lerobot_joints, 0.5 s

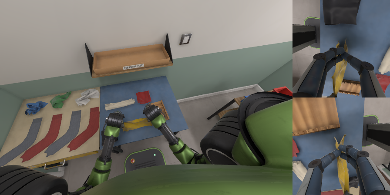R joints -26 -17 124 -17 -76 -153, 376 -108 911, -7 0 -100, -100 4 7, 0, tips 0 -9 144, 12 2 146, -12 3 146. L joints -26 -16 124 -17 -77 -152, 379 107 910, -8 0 -100, 100 6 -8, 0, tips 0 8 144, 12 -1 145, -12 -1 146. Torso joints 699. Base. Camera 98 -16 1690, 51 -12 -85, -23 -97 0
{"right_j1.pos": -25.7, "right_j2.pos": -16.5, "right_j3.pos": 124.3, "right_j4.pos": -16.6, "right_j5.pos": -75.8, "right_j6.pos": -152.6, "right_grip.pos": 0, "right_thumb_x.pos": 0.0, "right_thumb_y.pos": -9.3, "right_thumb_z.pos": 144.4, "right_index_x.pos": 11.5, "right_index_y.pos": 1.6, "right_index_z.pos": 145.6, "right_middle_x.pos": -11.5, "right_middle_y.pos": 2.8, "right_middle_z.pos": 146.1, "left_j1.pos": -25.8, "left_j2.pos": -15.6, "left_j3.pos": 123.5, "left_j4.pos": -17.2, "left_j5.pos": -76.7, "left_j6.pos": -151.7, "left_grip.pos": 0, "left_thumb_x.pos": 0.0, "left_thumb_y.pos": 7.7, "left_thumb_z.pos": 143.7, "left_index_x.pos": 11.5, "left_index_y.pos": -1.0, "left_index_z.pos": 145.0, "left_middle_x.pos": -11.5, "left_middle_y.pos": -0.8, "left_middle_z.pos": 145.8, "t1.pos": 698.6, "forward.pos": 0.0, "left.pos": 0.0, "turn_left.pos": 0.0}

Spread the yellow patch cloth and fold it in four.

{"right_j1.pos": -20.4, "right_j2.pos": -7.1, "right_j3.pos": 115.1, "right_j4.pos": -10.6, "right_j5.pos": -82.8, "right_j6.pos": -158.2, "right_grip.pos": 0, "right_thumb_x.pos": 0.0, "right_thumb_y.pos": 17.2, "right_thumb_z.pos": 129.0, "right_index_x.pos": 11.5, "right_index_y.pos": -16.6, "right_index_z.pos": 134.7, "right_middle_x.pos": -11.5, "right_middle_y.pos": -18.2, "right_middle_z.pos": 134.7, "left_j1.pos": -21.2, "left_j2.pos": -6.4, "left_j3.pos": 114.1, "left_j4.pos": -12.2, "left_j5.pos": -83.3, "left_j6.pos": -156.3, "left_grip.pos": 0, "left_thumb_x.pos": 0.0, "left_thumb_y.pos": -16.5, "left_thumb_z.pos": 128.9, "left_index_x.pos": 11.5, "left_index_y.pos": 16.3, "left_index_z.pos": 134.5, "left_middle_x.pos": -11.5, "left_middle_y.pos": 19.8, "left_middle_z.pos": 133.7, "t1.pos": 698.7, "forward.pos": 0.0, "left.pos": 0.2, "turn_left.pos": 0.0}
